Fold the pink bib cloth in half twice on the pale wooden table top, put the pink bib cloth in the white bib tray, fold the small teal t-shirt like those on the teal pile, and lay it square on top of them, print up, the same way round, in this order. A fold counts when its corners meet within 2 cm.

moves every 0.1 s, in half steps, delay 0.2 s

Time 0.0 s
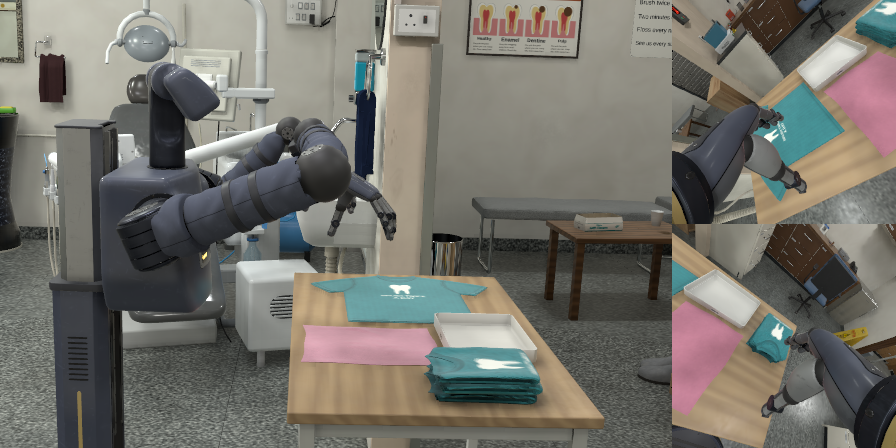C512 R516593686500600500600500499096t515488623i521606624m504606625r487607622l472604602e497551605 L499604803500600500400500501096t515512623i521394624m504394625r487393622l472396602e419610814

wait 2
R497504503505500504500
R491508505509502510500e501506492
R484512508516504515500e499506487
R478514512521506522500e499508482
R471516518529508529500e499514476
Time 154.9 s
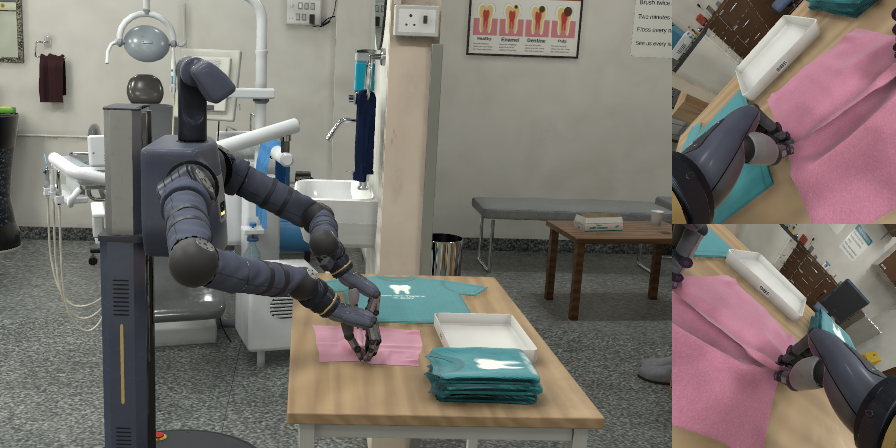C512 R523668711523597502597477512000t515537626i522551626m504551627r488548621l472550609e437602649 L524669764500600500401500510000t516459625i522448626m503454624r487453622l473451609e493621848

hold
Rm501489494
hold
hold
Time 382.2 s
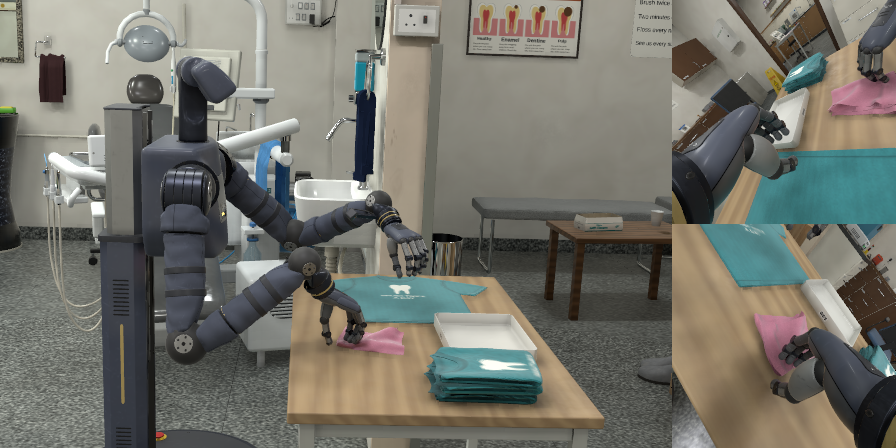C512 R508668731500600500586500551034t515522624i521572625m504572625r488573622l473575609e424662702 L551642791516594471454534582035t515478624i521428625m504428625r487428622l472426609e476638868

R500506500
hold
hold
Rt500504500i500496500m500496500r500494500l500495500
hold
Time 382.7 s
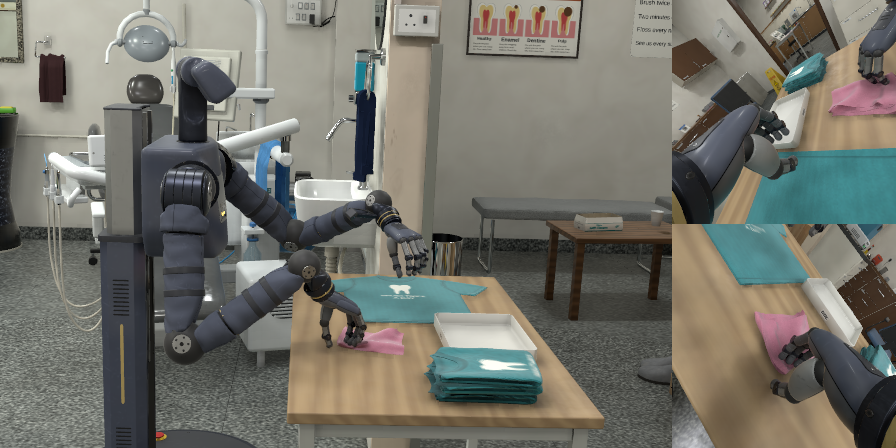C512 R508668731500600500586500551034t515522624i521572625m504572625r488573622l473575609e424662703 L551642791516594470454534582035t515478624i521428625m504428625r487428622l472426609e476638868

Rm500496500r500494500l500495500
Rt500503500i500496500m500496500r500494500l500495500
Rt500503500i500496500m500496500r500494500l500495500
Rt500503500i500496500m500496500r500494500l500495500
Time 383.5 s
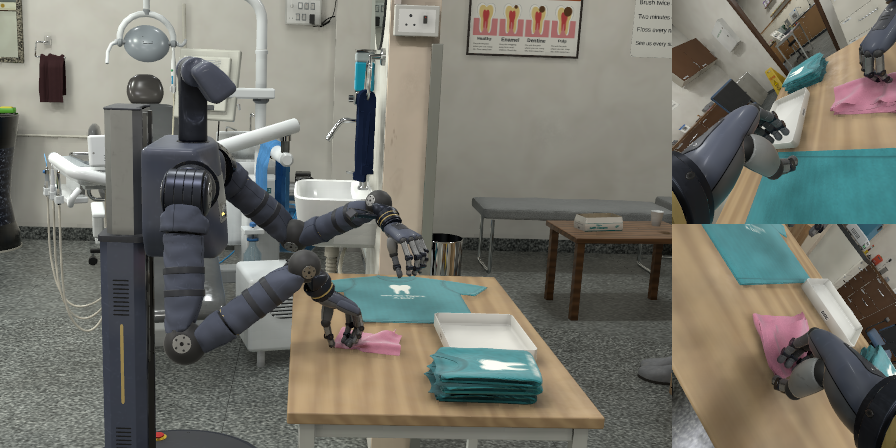C512 R508668731500600500586499551018t515530624i521563625m504562625r488558622l472562609e424662703 L551642791516594470454534582035t515478624i521428625m504428625r487428622l472426609e476638868

Rt500504500i500495500m500496500r500494500l500495500
Rt500504500i500495500m500496500r500494500l500494500
Rt500504500i500495500m500496500r500494499l500494500
Rt500505500i500494500m500496500l500494500
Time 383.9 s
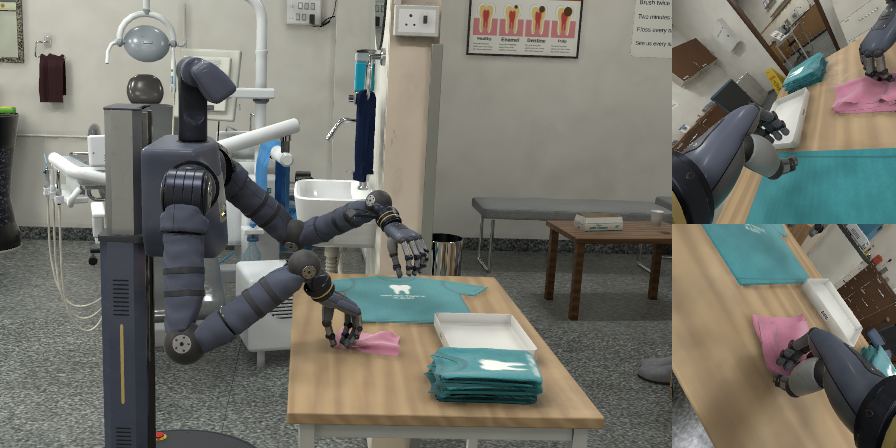C512 R508668731500600500586499551010t515534624i521559626m504558625r487551622l472556609e424662703 L551642791516594470454534582035t515478624i521428625m504428625r487428622l472426609e476638868

Rt500505500i500494500m500496500l501495500
Rt500506500i500493499m500495500
Rt500507499i500492498m500495500
Rt500508499i500493498m500494499
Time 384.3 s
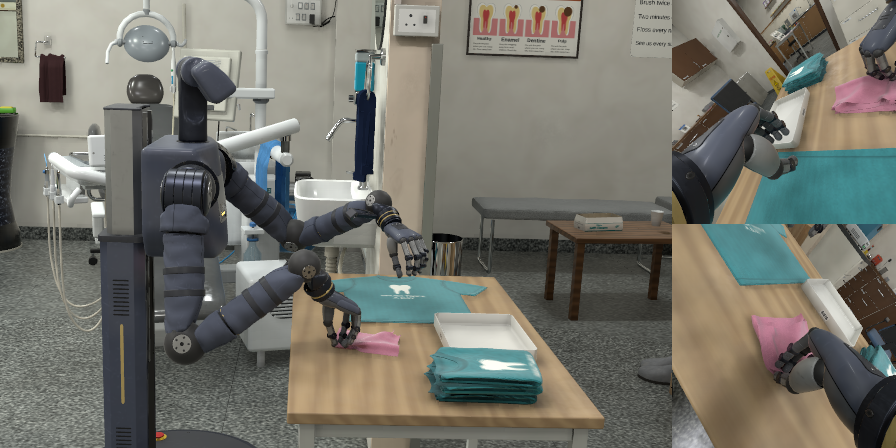C512 R508668731500600500586499551002t515537625i521554626m504554626r487547621l472549610e424662703 L551642791516594470454534582035t515478624i521428625m504428625r487428622l472426609e476638868

Rt500506499i500498499m500499499
Rt501519493i499491496m500495497
Rt503532485i498484493m501492495
Rt505540478i497478490m501488494
R500504500t505539479
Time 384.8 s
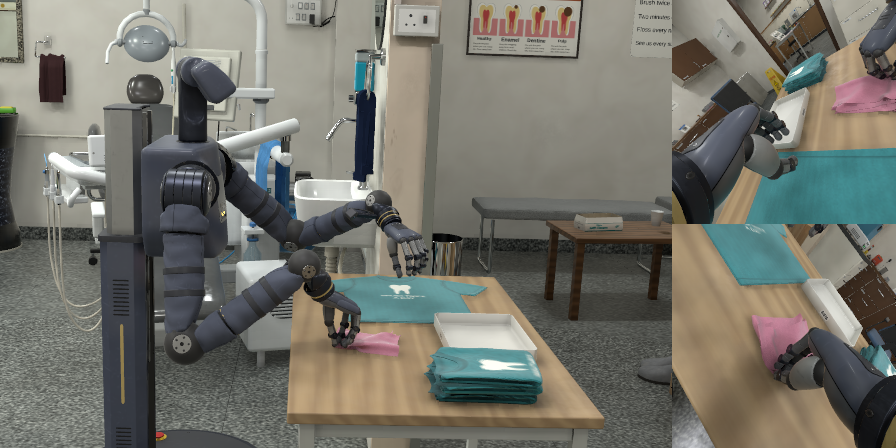C512 R508668731500600500586500551000t515539625i521552626m504553626r487547621l473549609e424662703 L551642791516594470454534582035t515478624i521428625m504428625r487428622l472426609e476638868

hold
hold
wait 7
R500500500
R500496500
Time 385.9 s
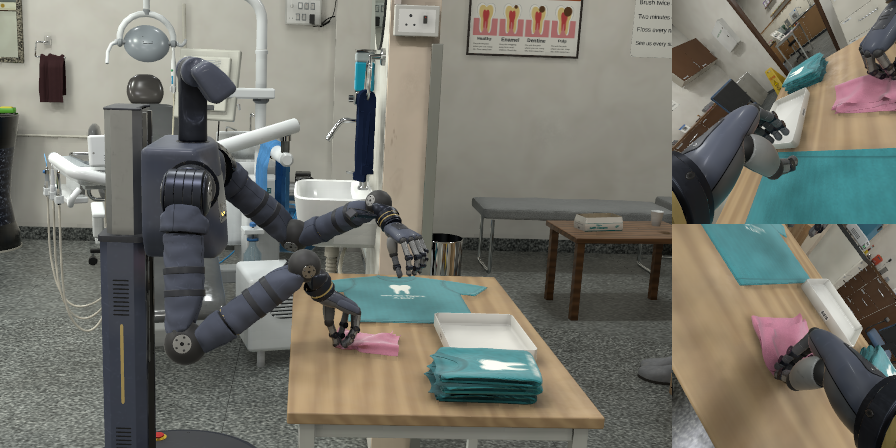C512 R508668731500600500586500551000t515540625i521552626m504553625r488547621l473549609e424662703 L551642791516594470454534582035t515478624i521428625m504428625r487428622l472426609e476638868

R500490500
R498484499
R500478500501500498500
R500476500502500496500t506527484
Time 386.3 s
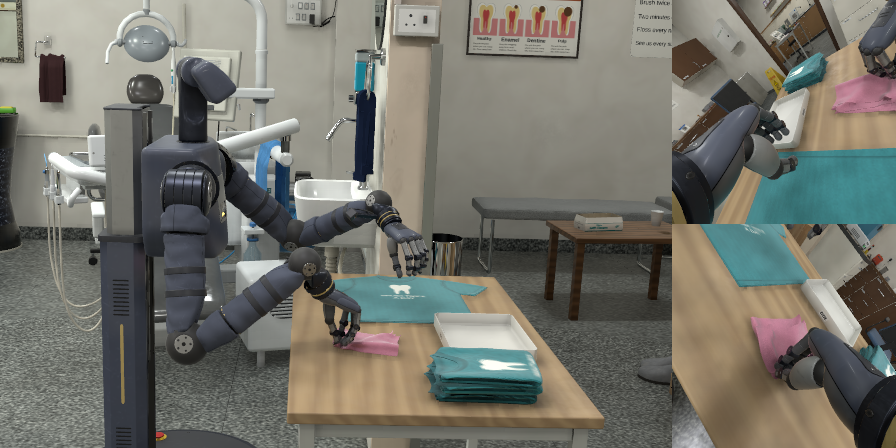C512 R508666731500600500586500551000t513550622i521550626m504548624r488547621l473549609e425662702 L551642791516594471454534582035t515478624i521428625m504428625r487428622l472426609e476638868

R500474500502500496500
R501474503502500494500
R505476504505500493500t504515493i498488495m501496499r500504500l500502500
R505476504505500493500l500504500
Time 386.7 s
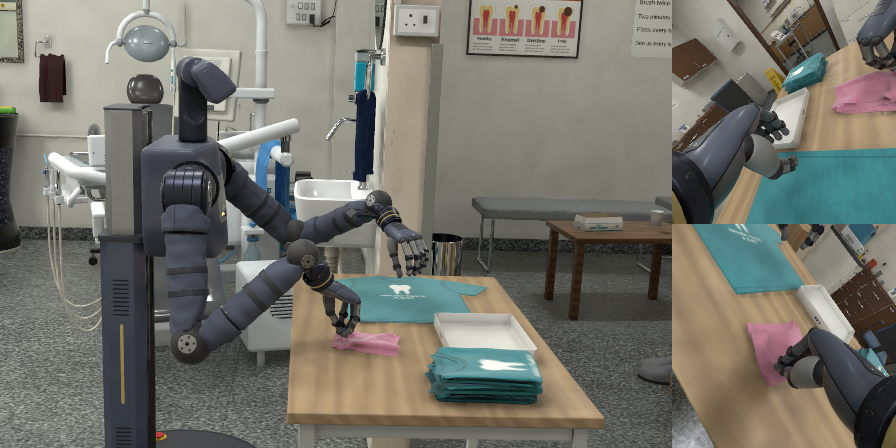C512 R508661731503600501586496551000t513550622i522550626m504548624r488547621l473549609e427662702 L551642791516594471454534582035t515478624i521428625m504428625r487428622l472426609e476638868

R505478504504500495500i498488495
R505482504502500494500t503512495i499489495m500498498
R503486503502500496500t502507497i500492497m499499500
R503490503t501504498i501494498m499501501
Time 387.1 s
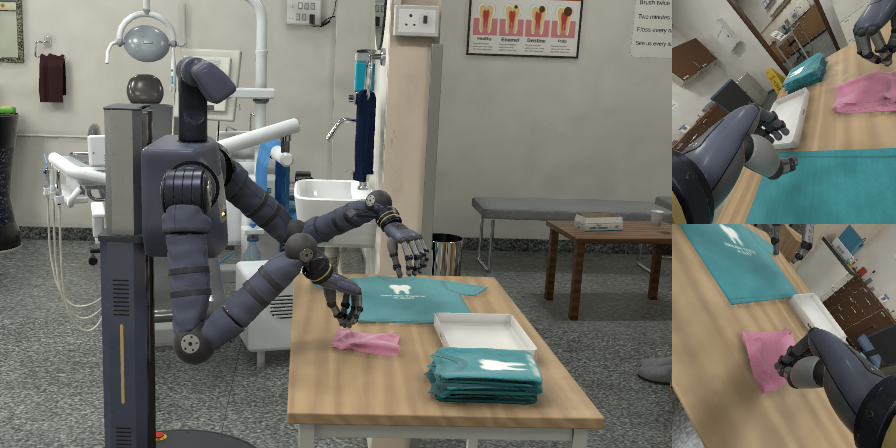C512 R510656733508600505586491551000t514548622i521552626m504548624r488551621l473553609e429662703 L551642791516594471454534582035t515478624i521428625m504428625r487428622l472426609e476638868

R502494501501500498500t501499499i500496499m499502501
Rt500495500i500498500m499503501
Rt500496500
Rt500498500
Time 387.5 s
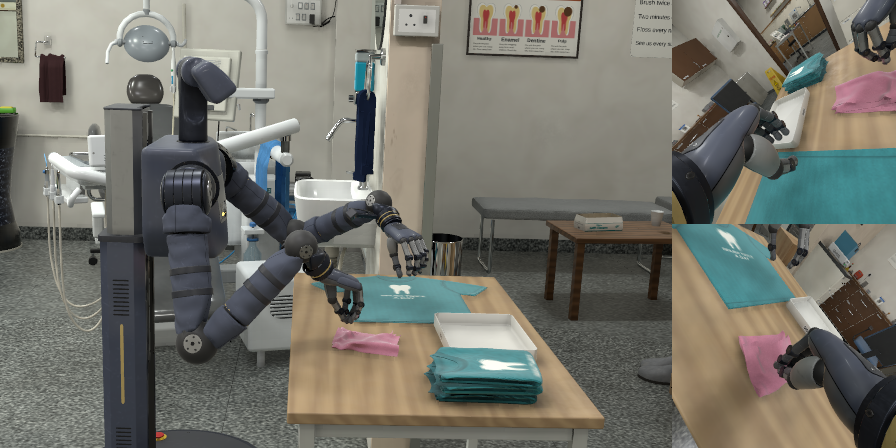C512 R510654733509599505586489551000t514547622i523552626m503549625r488551621l473553609e430662703 L551642791516594471454534582035t515478624i521428625m504428625r487428622l472426609e476638868

hold
L499498497499502497500
Rm501499500 L499496493497504497500
L497490486494508493500
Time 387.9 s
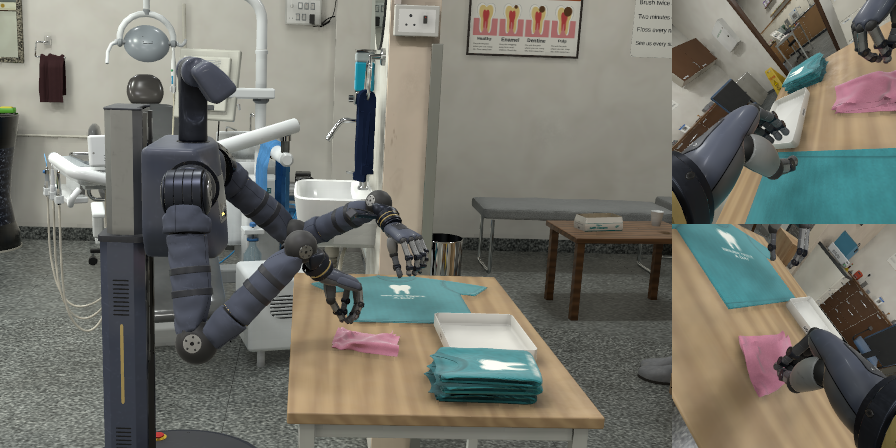C512 R510654733509599505586489551000t513544622i522550626m502552626r488551621l473553609e430662703 L551641791517594470454534582035t515478624i521428625m504428625r487428622l472426609e476638868

L494484478491512490500e501498503
L492478473488514487500e500496504
L489470468485516483500e502498501
Rm500499499 L488464461480520479500e501500498
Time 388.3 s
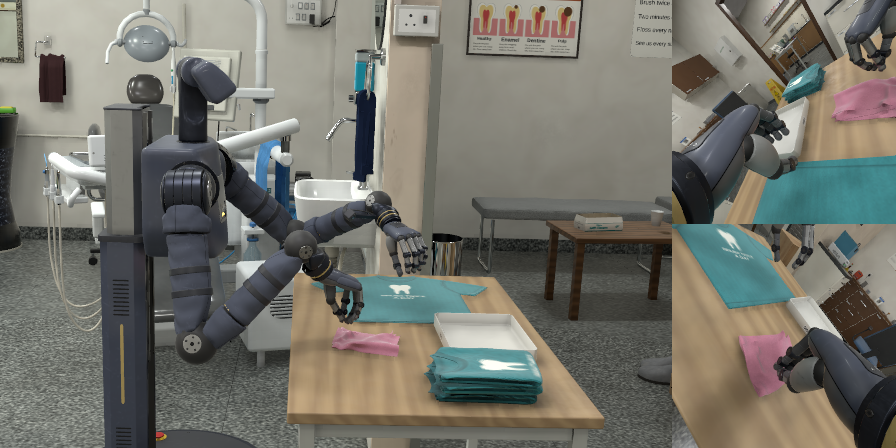C512 R510654733509599505586489551000t513544622i522550626m503551626r488551621l473553609e430662703 L550638786521590463464543583035t515478624i521428625m504428625r487428622l472426609e476638868

L488458456477520476500e503498497
L488450456475518472500e503498497
L488444456471516471500e503498497
L487438458469514470500e503498497
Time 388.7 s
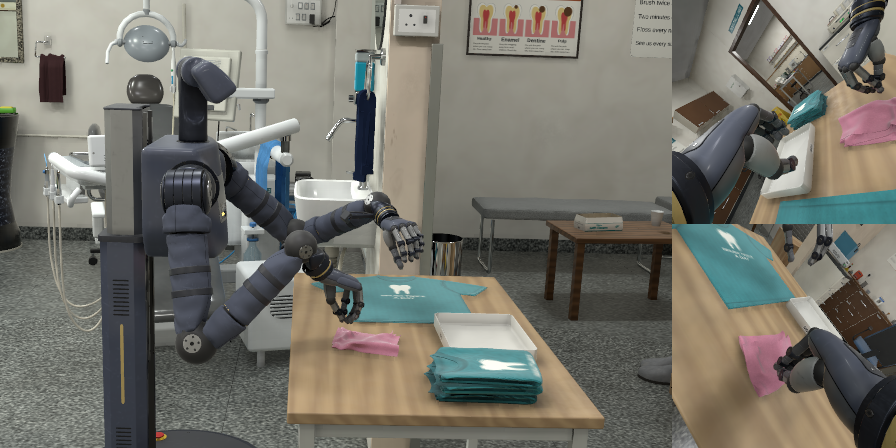C512 R510654733509599505586489551000t513544622i522550626m503551626r488551621l473553609e430662703 L547628776530578445485561578035t515478624i521428625m504428625r487428622l472426609e476637868

Rm501498499 L491434464467510469500e503498497
L496430468465504469500e503498497
L502430475465496470500e503498497
L508432481466490473500e502500496
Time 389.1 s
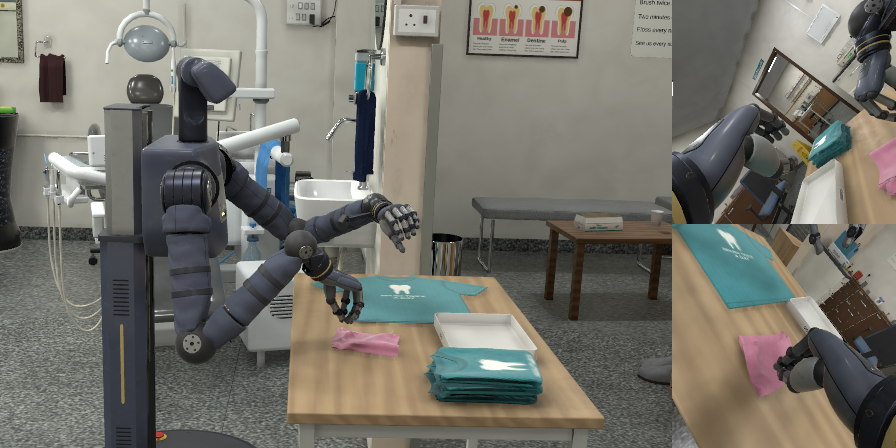C512 R510654733509599505586489551000t513544622i522550626m504551625r488551621l473553609e430662703 L546612767541554426507579561035t515478624i521428625m504428625r487428622l472426609e478636867

L515438489467482476500e502500494
L523448496471476482500e502498494
L532462502477470488500e504498495
L538478507485466494500e504498495
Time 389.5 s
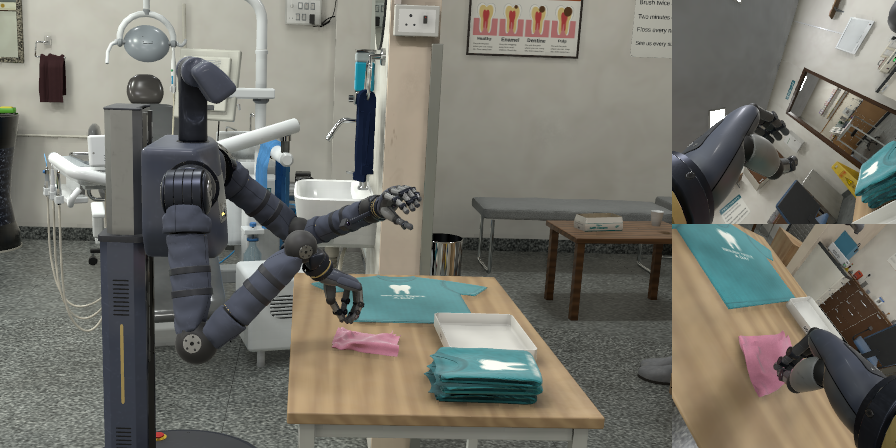C512 R510654733509599505586489551000t513544622i522550626m504551625r488551621l473553609e430662703 L550598764558526423516589542035t515478624i521428625m504428625r487428622l472425609e478636866

L543498511493464501500e504500495
L545518512501462507500e504498495
L541540510512462513500e504498495
L535560505525466519500e504496495
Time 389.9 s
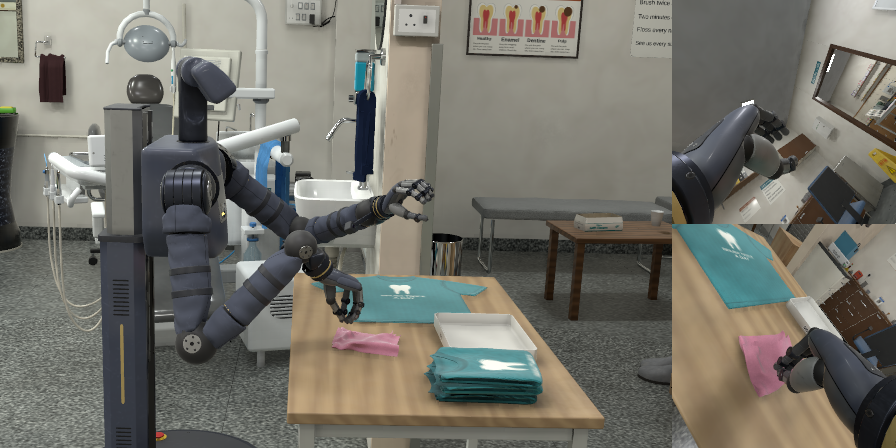C512 R510654733509599505586489551000t513544622i522550626m504551625r488551621l473553609e430662703 L560597767577522440504592540035t515478624i521428625m504428625r487428622l472425609e480635866

Rt501500499 L523578503534474522500e504496495
L508592501541480526500e503496497
L494598498544490529500e507492499
L490580492533500535500e519478501
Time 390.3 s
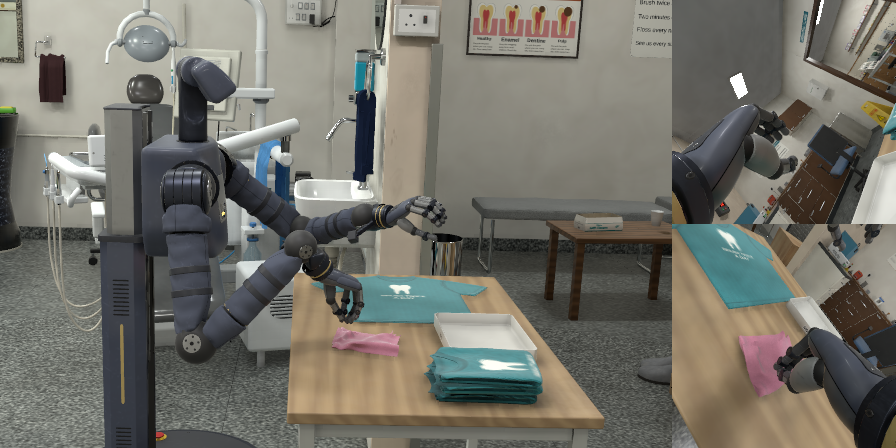C512 R510654733509599505586489551000t513543622i522550626m504551625r488551621l473553609e430662703 L565615769581547466480578559035t515478624i521428625m504428625r487428622l472425609e480634864

L491556490521506539500e527464502
Rm500499500 L490544492514508540500e528456505
L487538495512508539500e527456507
L484534498513508538500
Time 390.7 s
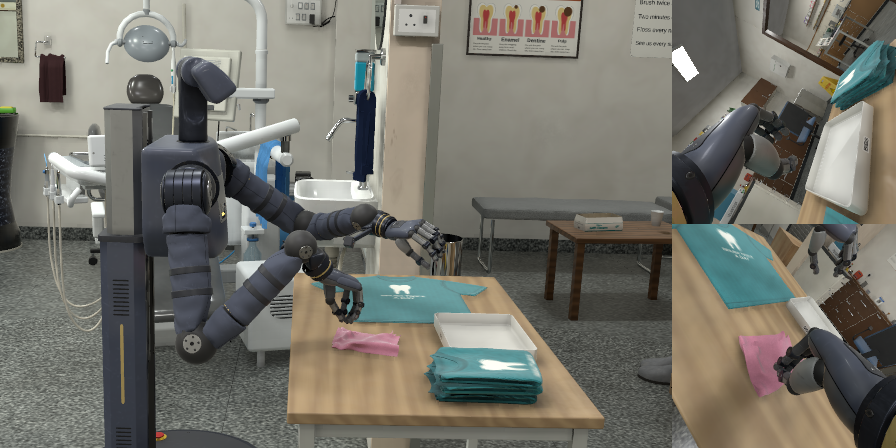C512 R510654733509599505586489551000t513543621i522550625m504550625r488551621l473553609e430662703 L563630767563573475463557573035t515478624i521428625m504428625r487428622l472425609e485628865

L480530501512508535500
Rt501502500 L479526504511508532500
L476522505511508531500e516464504
L475516507510508528500e516462504
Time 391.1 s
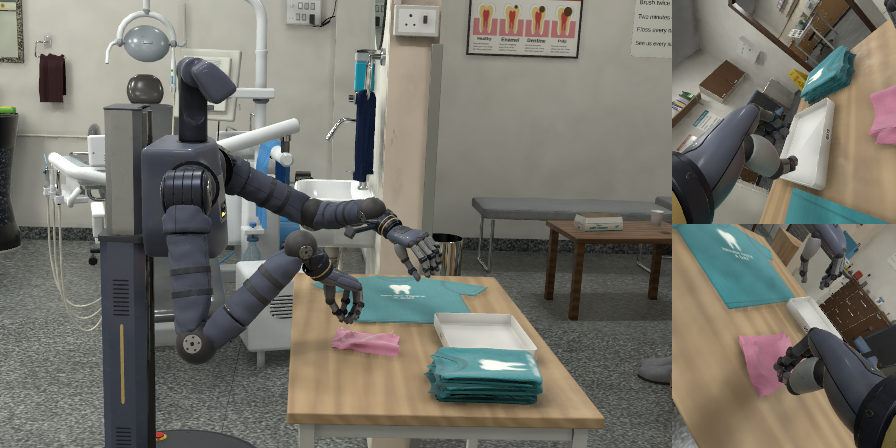C512 R510654733509599505586489551000t513543622i522550625m504550626r488551621l473553609e430662703 L558638767540589479454539580035t515478624i521428625m504428625r487428622l472425609e490620866

L477512508509508525500e513466505
L480508507508508523500e512470503
L480506507506506522500e508478501
L480502507504504517500e506482502
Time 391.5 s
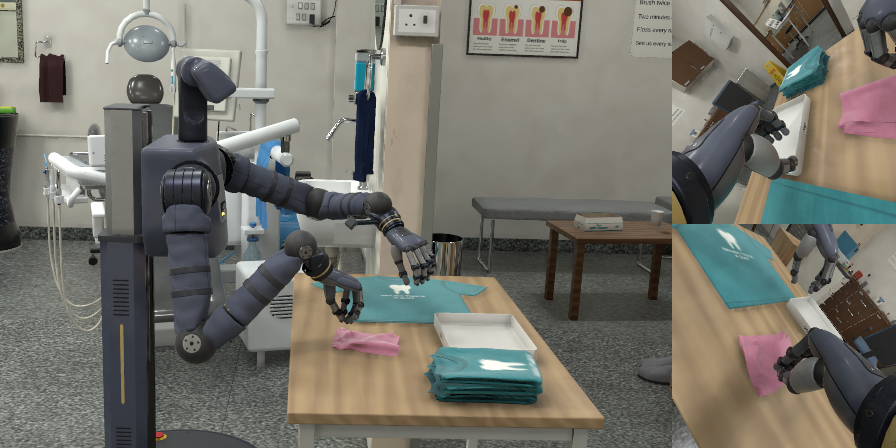C512 R510654733509599505586489551000t513543622i522550625m504550626r488551621l473553609e430662703 L552641769521597485453524585035t515478624i521428625m504428625r487428622l472425609e493612866

L484502507503504514500e506482502
L488500504504504512500e504488500
L492500503503504508500e504490500
L493500501502502505500
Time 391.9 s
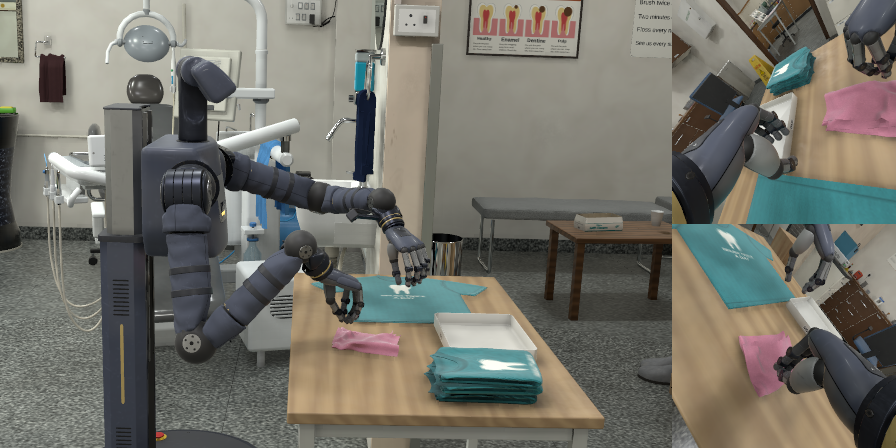C512 R510654733509599505586489551000t513543622i522550625m504550626r488551621l473553609e430662703 L548642771509599487454516587035t515478624i521428625m504428625r487428622l472425609e494609867

hold
hold
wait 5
R501500503500498500500t501499500i501504501m500501500r500503501l499502500 Lt500504500i500496500m500496500r500496500l500496500
R500500506499494502500t500488502i501513503m500507500r499512501l498510501
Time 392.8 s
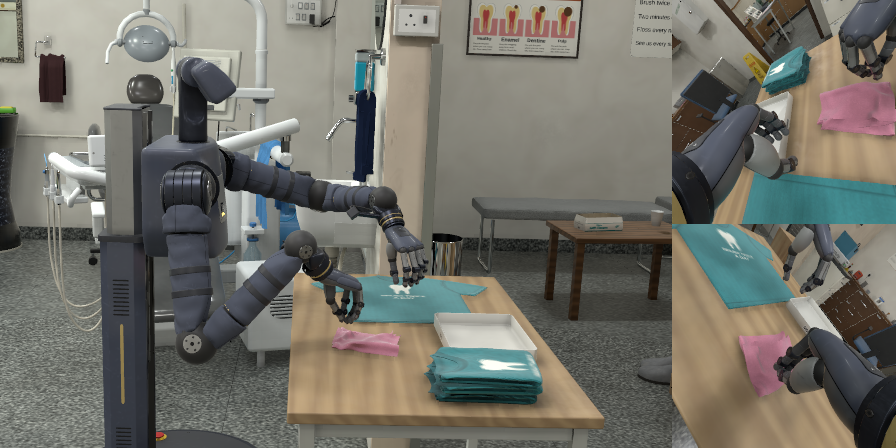C512 R510654733509599505586489551000t513543622i522550625m504550626r488551621l473553609e430662703 L547642771507599488454514588035t515478624i521428625m504428625r487428622l472425609e494608867

R501500509499488502500t500476501i501525502m499518501r500517501l498519501
R502500512499484502500t500474501i500526501m500520500r500519500l500519500
R501500513497480501500t501483500m500513499
R500502515497478501500i499509498m501510499r500510499l501509499
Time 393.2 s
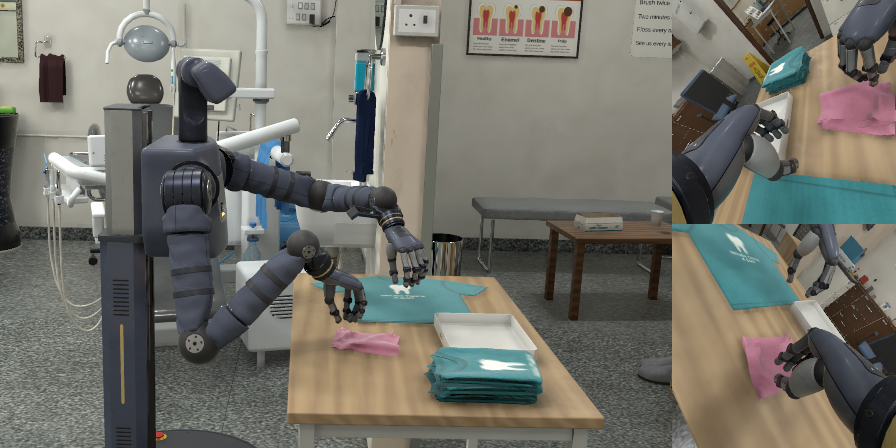C512 R510655735508600505581491557029t513523623i523570628m503566626r487567622l471569610e432662702 L547642771507599488454514588043t515482624i521424625m504424625r487424622l472422609e494608867

R501502518498478504500i499502499l501506499 L499502502
R501502518498478504500i499500499m500505500 L500502504
R500502515497478501500t501501501m500502500
R500502515497478501500 L501502503
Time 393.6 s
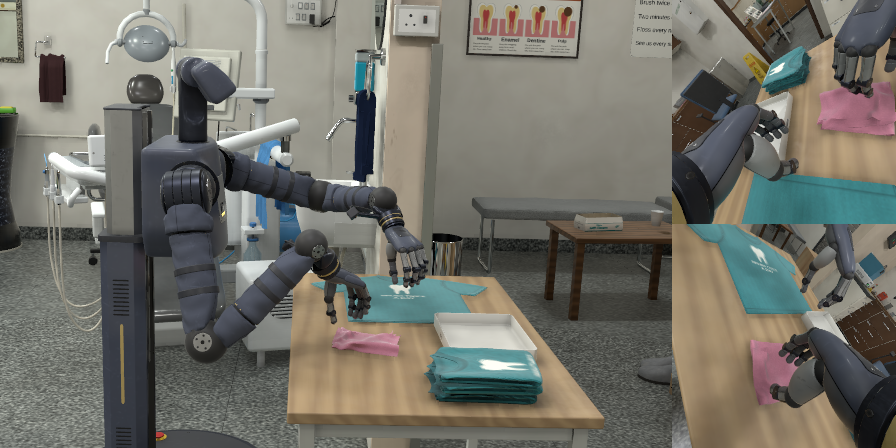C512 R510655738505600504570494571046t514516623i522578626m504575625r487576621l472579609e437660701 L547642771507599488454514588043t515482624i521424625m504424625r487424622l472422609e494608867

R501504518499478502500i499499499 L498502504
R501506518499480502500 L500502504
R500506517497480503500 L500502504
R500506517497478503500 L500502506
